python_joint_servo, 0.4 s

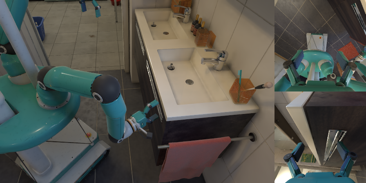R joints 84 45 120 113 95 -98, 324 -593 426, 95 -29 9, 7 -7 -99, 96. L joints -45 39 56 -14 99 44, 433 -69 708, 0 0 -100, 0 -100 0, 96. Torso joints 473. Camera -188 -846 1112, 56 42 -71, 61 -79 2
right.servo_j([1.457, 0.783, 2.092, 1.969, 1.657, -1.709])
right.gripper.move(0.096)
left.servo_j([-0.785, 0.688, 0.972, -0.247, 1.728, 0.775])
left.gripper.move(0.096)
torso.move(0.473)

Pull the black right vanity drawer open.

right.servo_j([1.434, 0.779, 2.049, 1.995, 1.632, -1.668])
